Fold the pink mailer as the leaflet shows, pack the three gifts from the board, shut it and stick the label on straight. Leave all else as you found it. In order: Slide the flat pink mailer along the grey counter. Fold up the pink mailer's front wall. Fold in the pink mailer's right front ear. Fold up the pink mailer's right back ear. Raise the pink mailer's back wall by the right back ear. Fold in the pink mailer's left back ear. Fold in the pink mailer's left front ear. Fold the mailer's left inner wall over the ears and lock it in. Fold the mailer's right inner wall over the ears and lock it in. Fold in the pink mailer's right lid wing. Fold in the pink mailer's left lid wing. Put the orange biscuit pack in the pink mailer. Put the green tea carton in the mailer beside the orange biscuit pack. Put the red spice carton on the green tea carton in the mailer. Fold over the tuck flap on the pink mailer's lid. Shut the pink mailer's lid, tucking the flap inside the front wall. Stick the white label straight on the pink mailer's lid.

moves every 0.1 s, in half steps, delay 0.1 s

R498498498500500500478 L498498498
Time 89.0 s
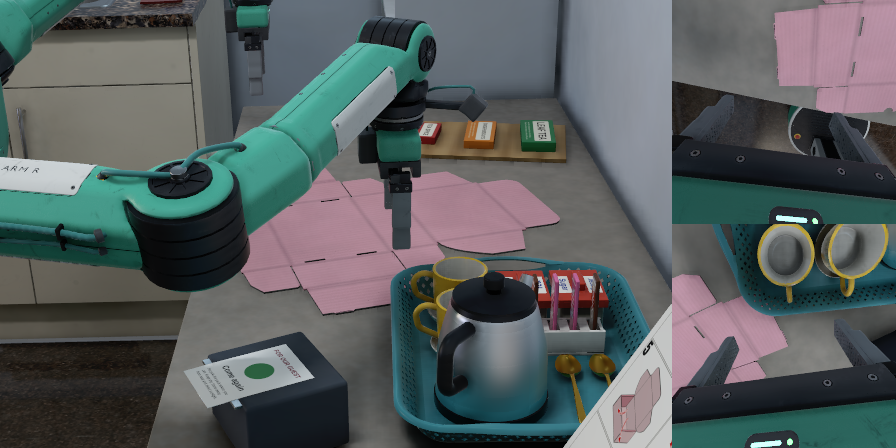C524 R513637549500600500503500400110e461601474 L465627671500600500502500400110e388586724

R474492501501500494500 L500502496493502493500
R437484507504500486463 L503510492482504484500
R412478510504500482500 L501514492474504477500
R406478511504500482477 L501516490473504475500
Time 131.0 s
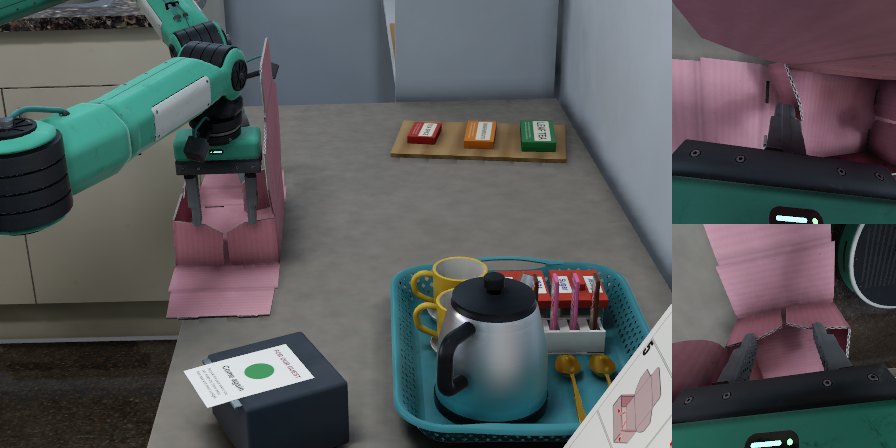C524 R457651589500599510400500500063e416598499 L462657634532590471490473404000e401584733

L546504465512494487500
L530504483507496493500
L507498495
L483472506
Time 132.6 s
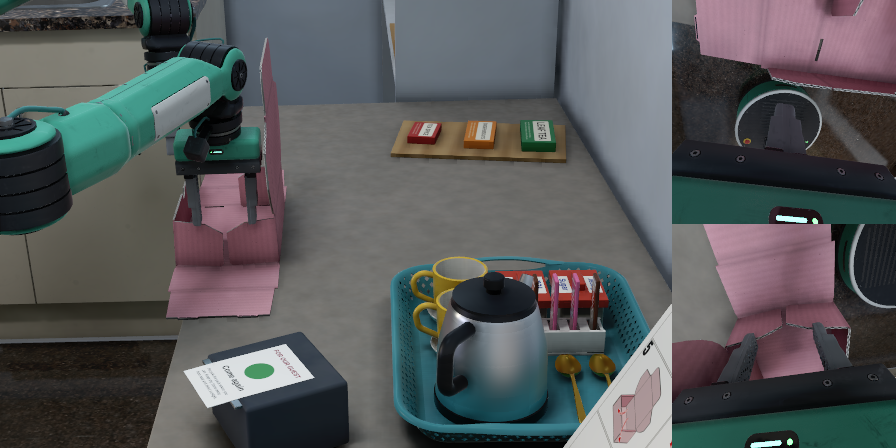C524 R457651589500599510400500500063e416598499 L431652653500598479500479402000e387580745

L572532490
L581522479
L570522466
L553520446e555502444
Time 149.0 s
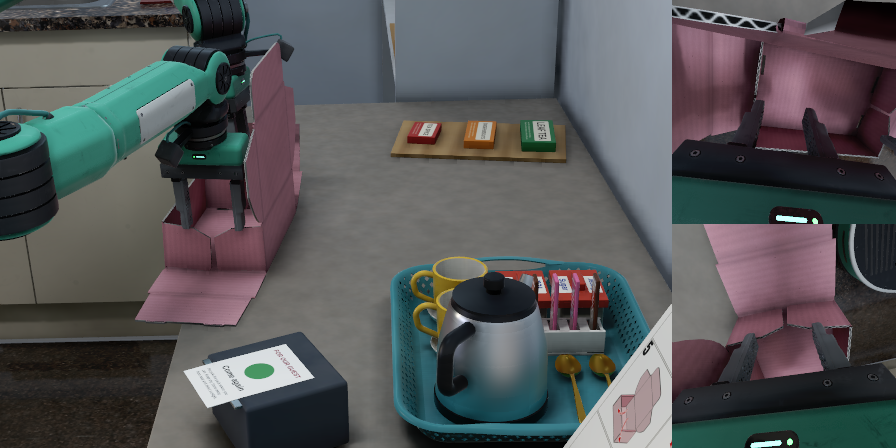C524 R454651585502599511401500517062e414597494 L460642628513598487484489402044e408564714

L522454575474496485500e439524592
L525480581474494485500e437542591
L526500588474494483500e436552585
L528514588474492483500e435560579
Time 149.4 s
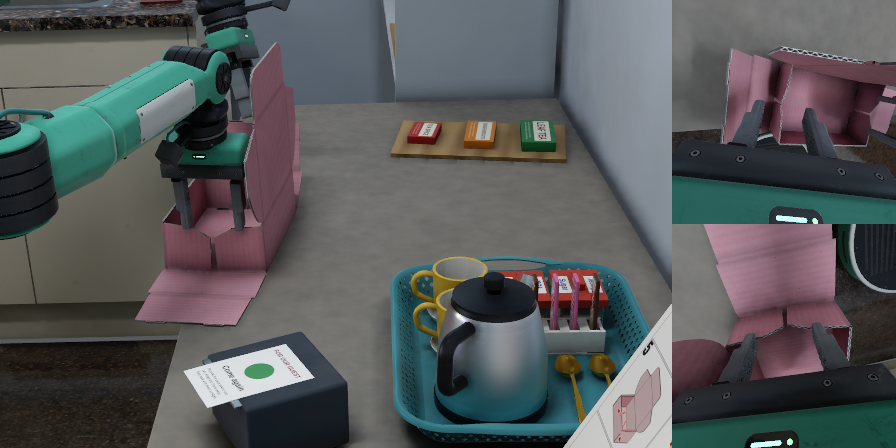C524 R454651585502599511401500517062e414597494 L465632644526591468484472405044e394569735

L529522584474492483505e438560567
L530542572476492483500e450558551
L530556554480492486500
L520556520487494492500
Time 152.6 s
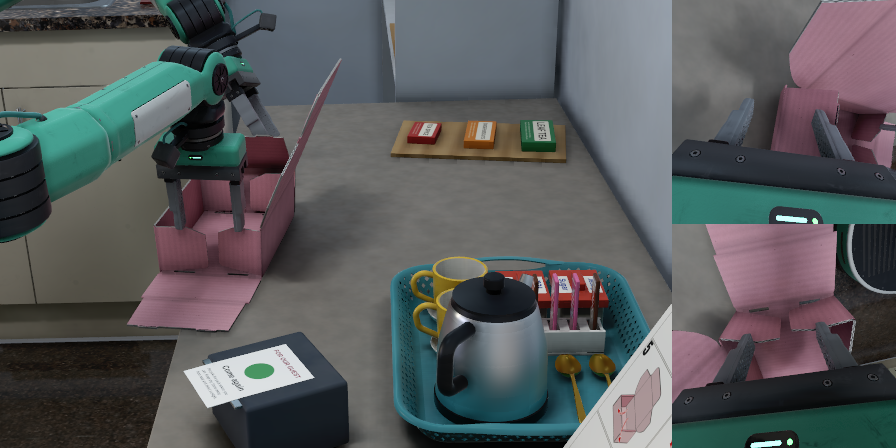C524 R452650583502599512401500516070e412597492 L470640639548580466485469406067e396572735

hold
hold
L499504474502502496500
L500508452507502493500
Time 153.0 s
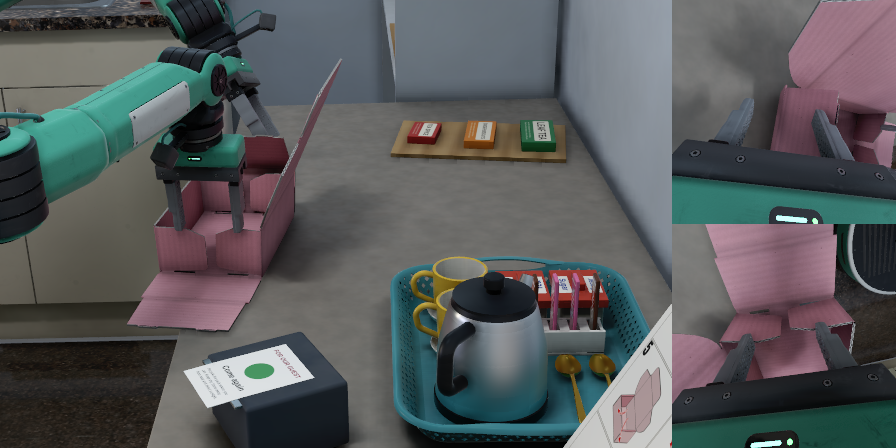C524 R452650582502599512401500516070e412597491 L470640639548580466485469406067e396572734

L498520449516500486500
L494532461522496480500e540492446
L495542471522496480500e540498446
L499550478522498484493e540508448
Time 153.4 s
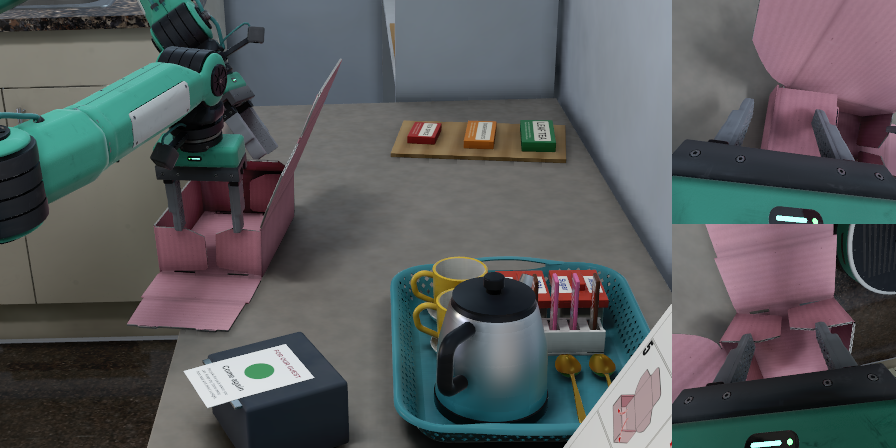C524 R452650582502599512401500516070e412597491 L469644629556578474483480403067e403571725

L505556491521500490500e536516454
L510558503521500494481
L515552512514500498500
L516544516506500501478
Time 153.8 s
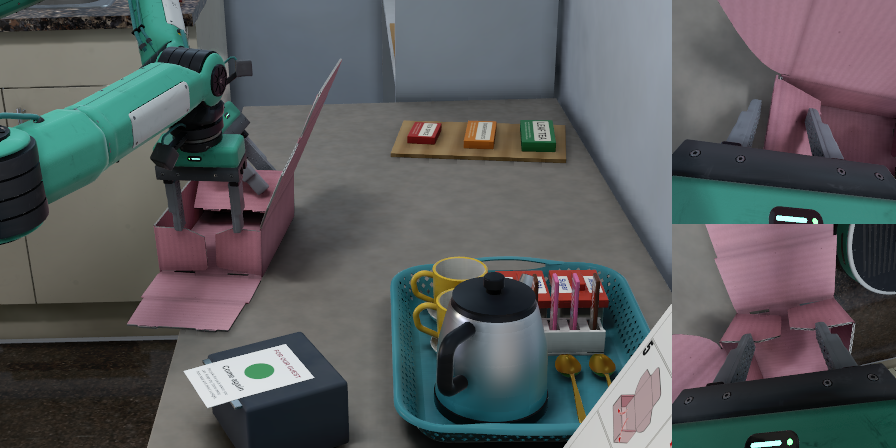C524 R452650582502599512401500516070e412597491 L470655627564576486482497402048e411573716

L511524513502500500500
L507508511502498500476
L507504511
L507502511504498500500
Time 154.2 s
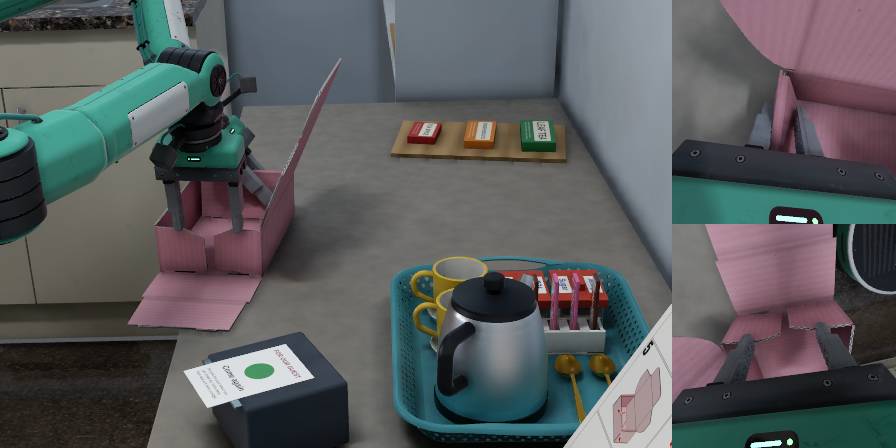C524 R452650582502599512401500516070e412597491 L471660627564576486481498402023e412577715

L507500511
hold
hold
hold
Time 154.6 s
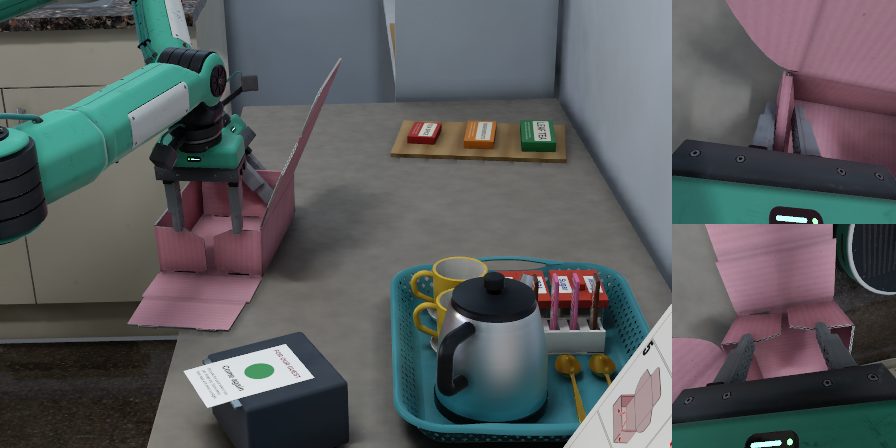C524 R452650582502599511401500516070e412597491 L472660628563576486481498402017e411577716

hold
hold
hold
hold
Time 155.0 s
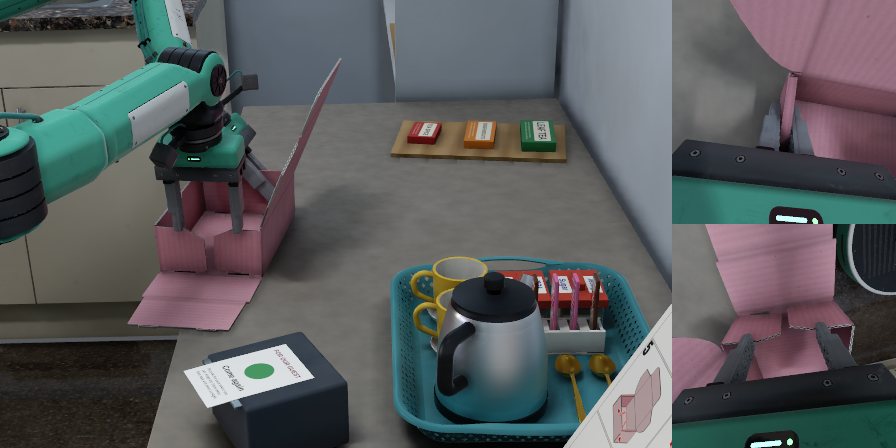C524 R452650582502599511401500516070e412597491 L472660629564576487482499402009e411576716

L504516500
L504526500e510512487
L504538500502498502504e512516487
L504544502e511524491
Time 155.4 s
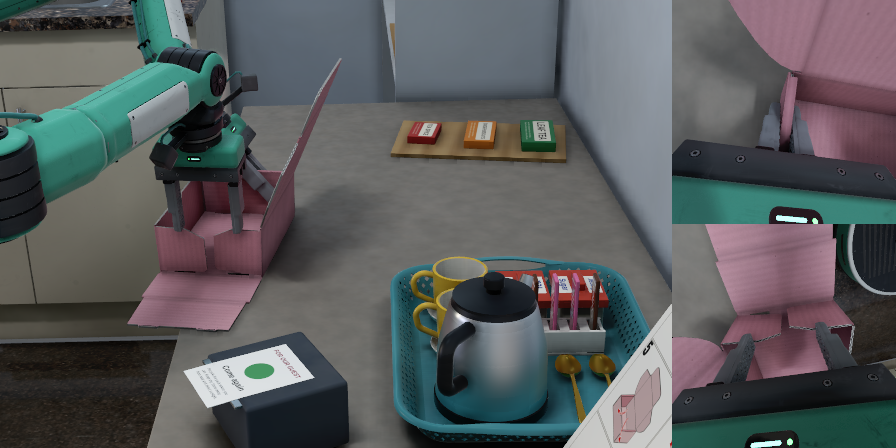C524 R452650582502599511401500516070e412597491 L472660629564576488481500402010e412576715

L504542502500498500500e508524497
L504540502
hold
hold
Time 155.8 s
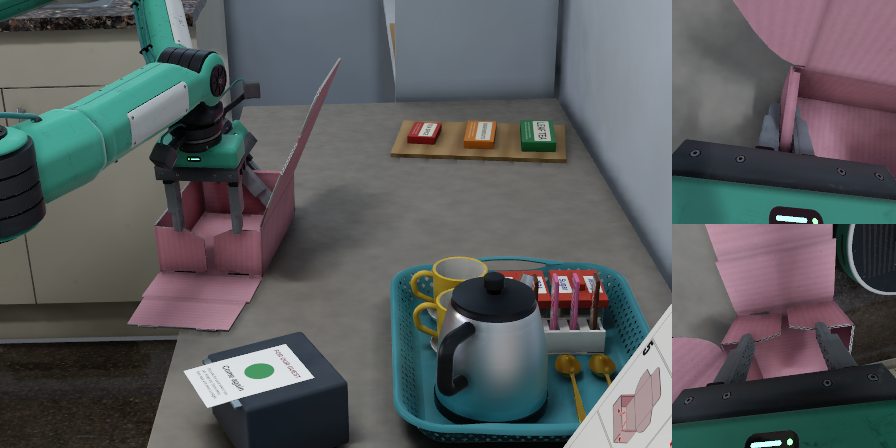C524 R452650582502599511401500516070e412597491 L472663629562577488482500402010e413577714

hold
R498508502502502500500 L506524503
R497490506506502499490 L506514503
R497482506513494495500 L506506501
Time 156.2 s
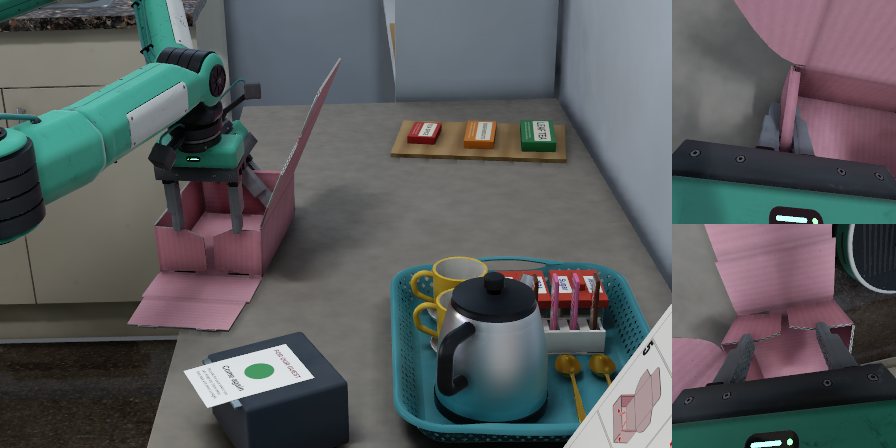C524 R452650582502599513401500517071e412597491 L472663629562578488482500402009e413577714

R496478504519484492487 L506502501
R494482495515476492500 L506500501
R495486491507474491494 L502500502
R497488492503472488500 L494500517499490494500
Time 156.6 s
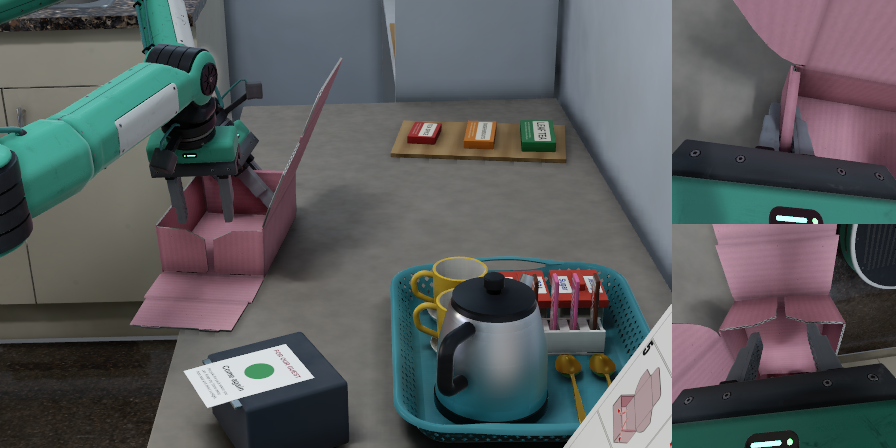C524 R452646582505597523400504504045e408599486 L472663629562578489482500402009e412577715

R497488490501470488494 L486502531498482496500
R497490488499468488500 L482502538500480496500e495506511
R497490488497466488494 L482502536500480496513e495502509
R500492486497466488500 L489502523500486496500
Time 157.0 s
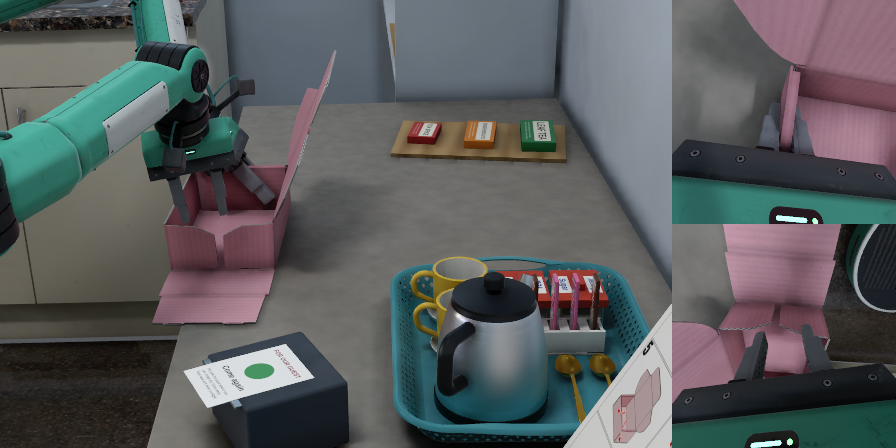C524 R451644579508596526403513481033e406599482 L469663635564577496494500400009e411577717

R500492486497466488494 L493498509500494498516
R500494484497466488500 L482468502499500508500
R498494484497468488495 L471432503500500516496
R496496485499468488500e488496484 L470418501501500524500e475442507
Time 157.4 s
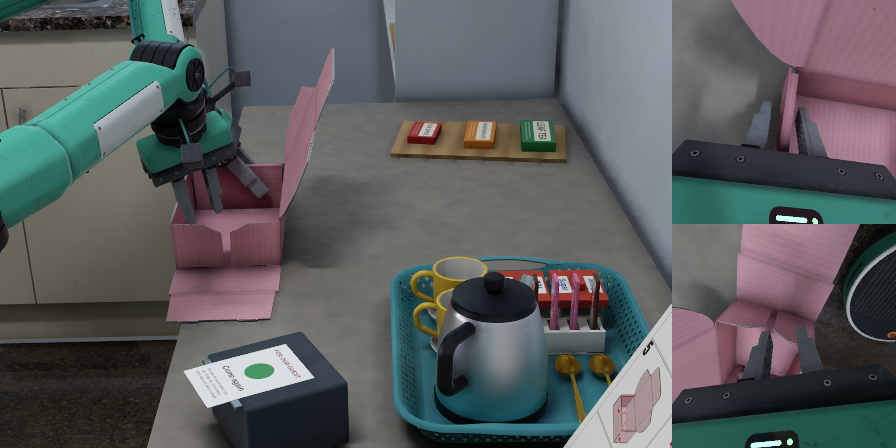C524 R452642576510596526413522456022e404599479 L467658637560580499499500400028e409575718

R494498485500468486493 L474432497500500532489e482450500
R492500483498470484500 L482462482494502534500e495476493
R488502483498470484494 L486490466488506531494
R482502484498470484500 L489504458483508528500
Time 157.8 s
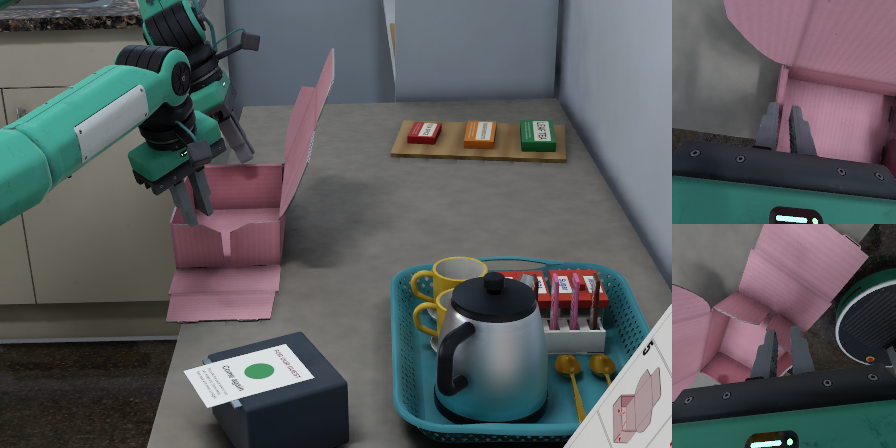C524 R450642572515595528429530437009e400598475 L462646635541591496497497400005e405565719

R474502483498472482500 L492510461479508528495
R468504482498472480500 L497526470479506526500
R466506482499472478491 L503542476479504526500
R466506482496474479500 L504554486479504526500
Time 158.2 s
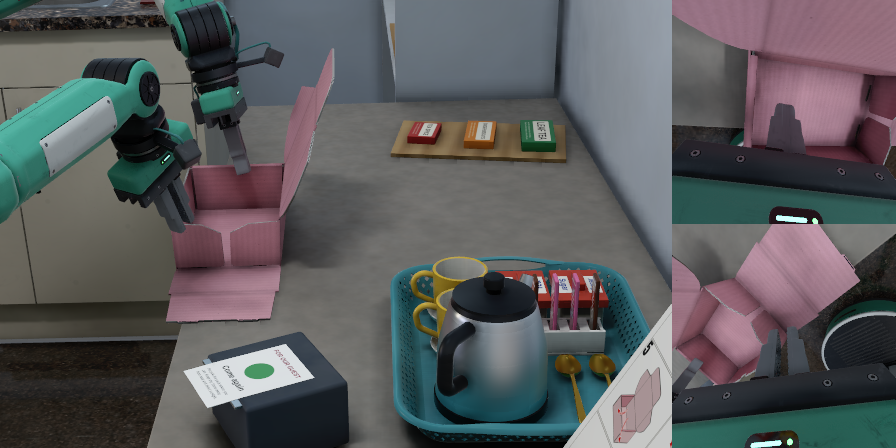C524 R445643568522592531450538423000e394600468 L461651627520596481495482402000e408572719

R466506484496474479500 L505556494481502526500e514560504
R465510486497474477500 L502554500483502522500e512556501
R466516484497476477500 L500550500488502517500e510548499
R464526484495480475500 L500544502493500509500
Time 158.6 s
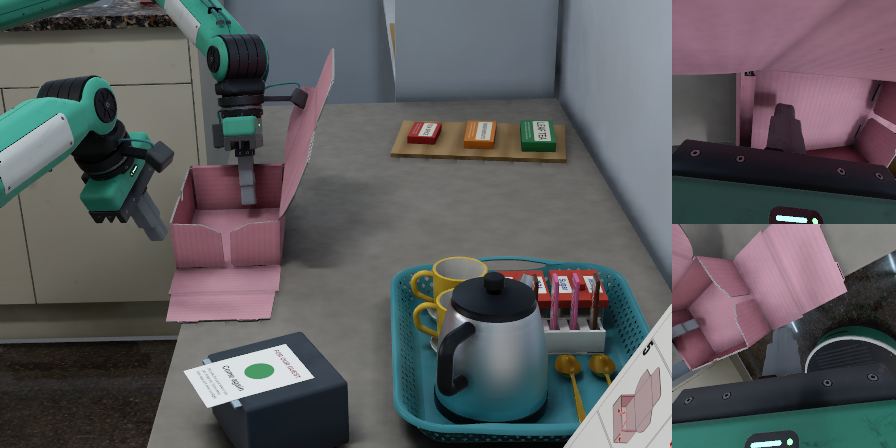C524 R438645564531589534473543414000e385602461 L462663625502595468497468405000e411584719

R462536484493482473500 L500536502
R459542485493482471500 L498530502
R461544487493484473500 L498534502
R479528494496490483500 L498534502
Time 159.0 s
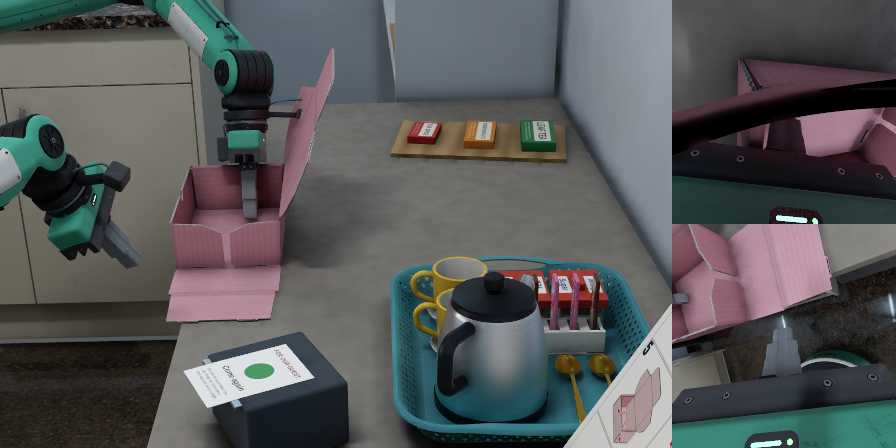C524 R429653561545582535494542409000e375606455 L462667625500594465498465406000e412589720

R494510497
L498534502
hold
hold
hold
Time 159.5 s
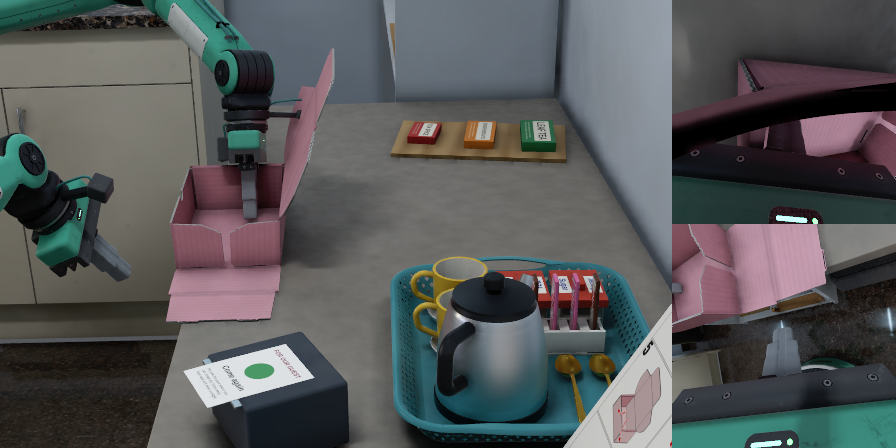C524 R427656560547581536499541409000e371608453 L462667625500594465498465406000e412590720

R502498502
R502496502
hold
R502500502
R502500502
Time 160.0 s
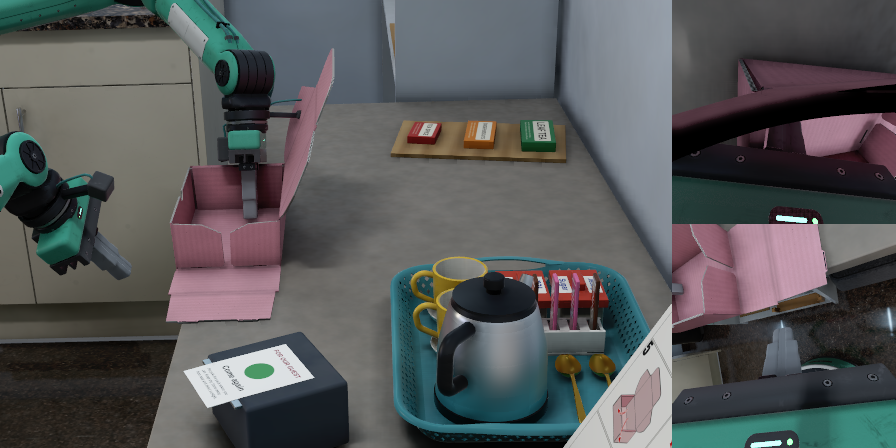C524 R427655560547581535499541409000e371608453 L462667625500594465498465406000e412590720

hold
R505518491502502496500
R511554473509502491500
R520578468513504489500
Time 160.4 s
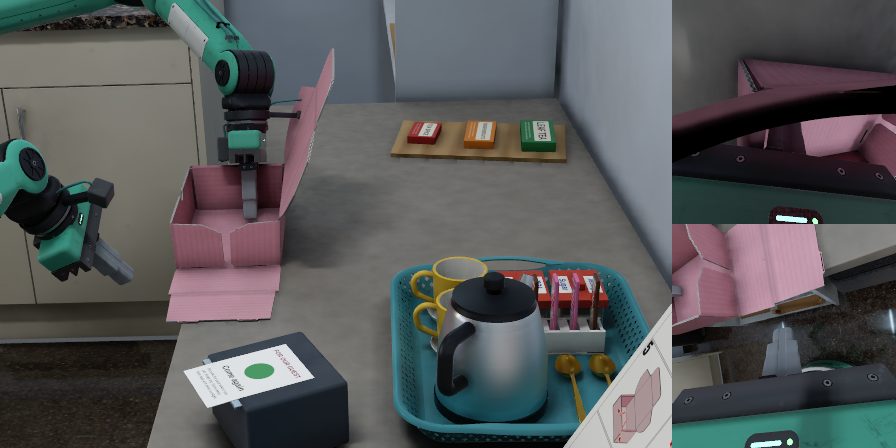C524 R428659559550579536499542409000e370608453 L462667625500594465498465407000e412590720

R533582478514506487500
R545564493509506489500
R554534500
R546498503500502496500e527496511
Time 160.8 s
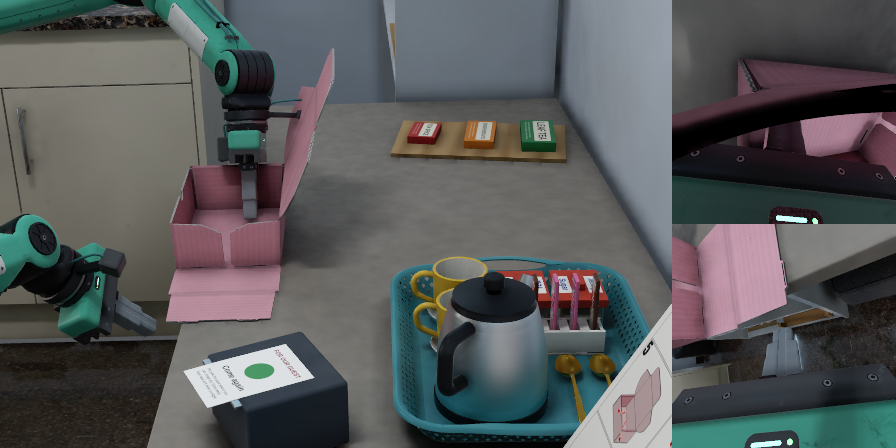C524 R436674555557571541499550413000e364616451 L462667625500594465498465406000e412590720

R523464507500500498500e516484504
R507442511500500500510e510478501
R502430516500500500508
R503428525500500500525
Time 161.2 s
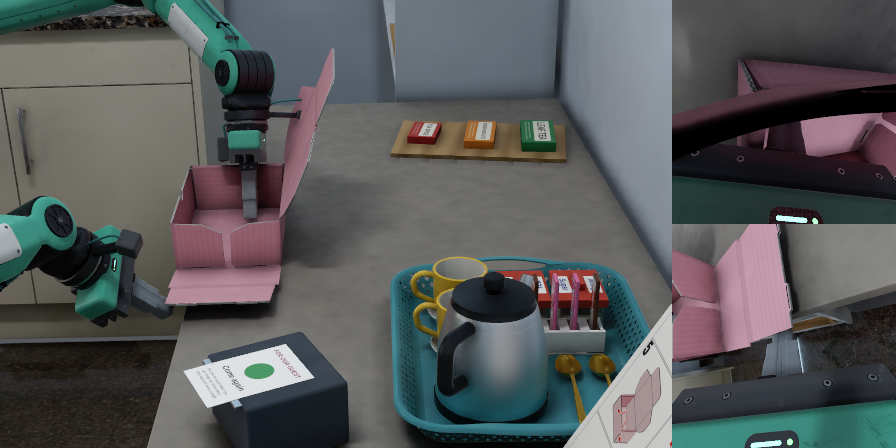C524 R441666556558571541500550413008e367614452 L462667625500594465498465406000e412590720

R504430533
R510438537500500502521
R521446541500498504500
R536456538499496506512
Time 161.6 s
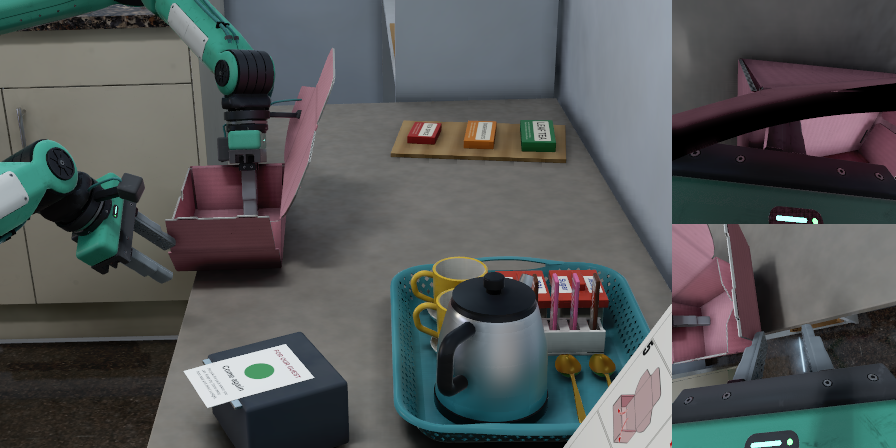C524 R442651563557571541499550413040e373610454 L462667625500594465498465406000e412590720

R550464534499494510500
R559472531497494510512e556476537
R563478529493496507500e558476541
R559482533487498505504e561478547
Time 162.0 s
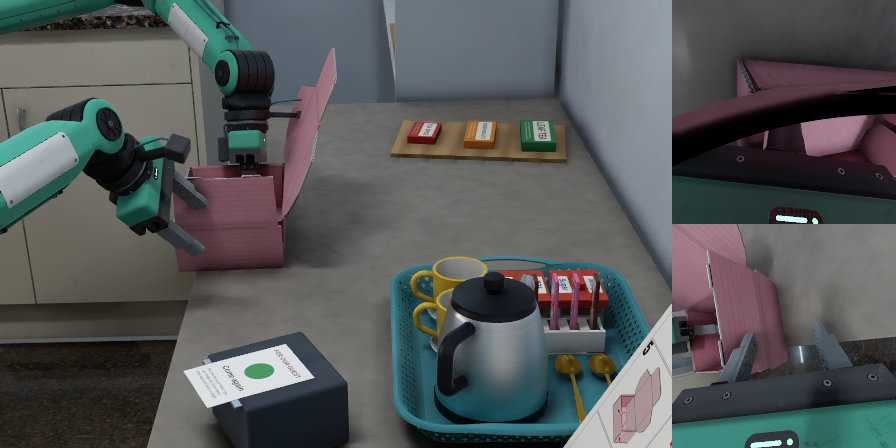C524 R453644570550576542500548412064e385605462 L462667625500594465499465406000e412590720

R552484540482500502500
R537484549476502495500
R520486553473504489500
R508500551474506483500
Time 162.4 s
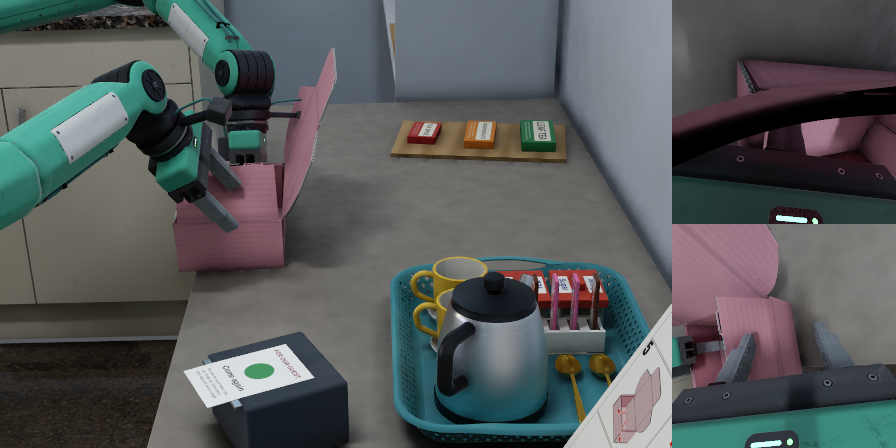C524 R462640579551581530500535406067e399600474 L462667625500594465498465406000e412590720

R501522546474506481500
R500538538474504481500
R503550530474502485500
R510558517475502491493
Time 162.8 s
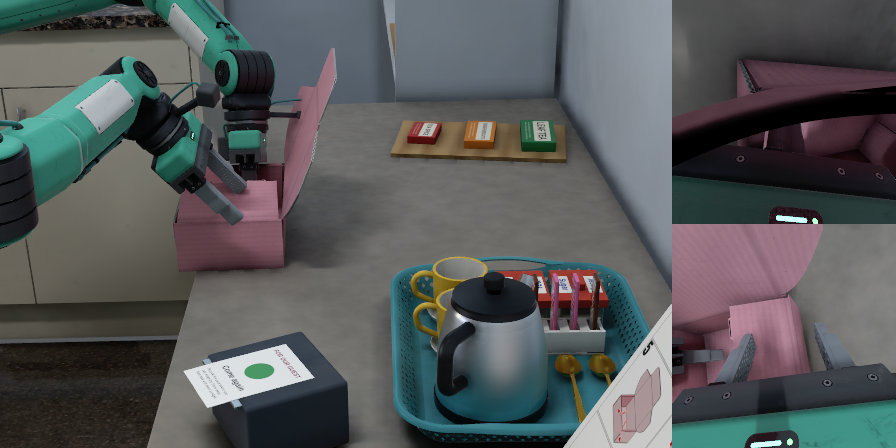C524 R463645588563577512500515401067e410598489 L462667625500593465498465407000e412590720

R518560502478500497500
R523556489486500500482
R524552481492500501500
R518536482496500500478
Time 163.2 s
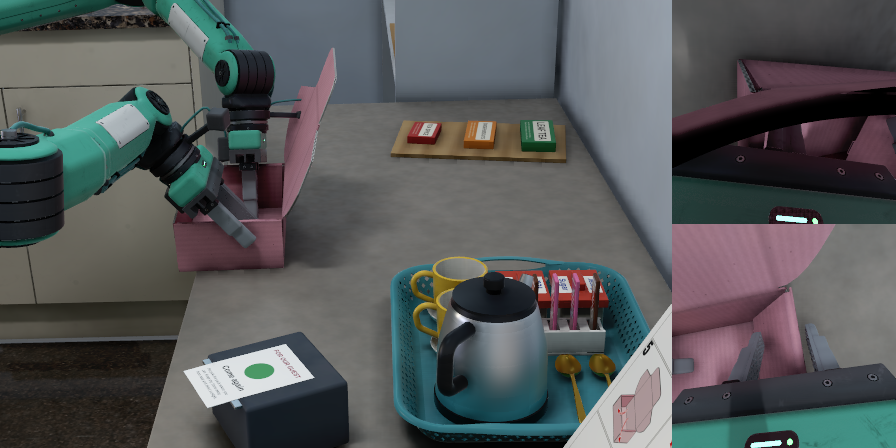C524 R467657588564576501500501400048e415601497 L462667625500593464498464407000e412590720

hold
R505500494498502500477
R505496493
hold
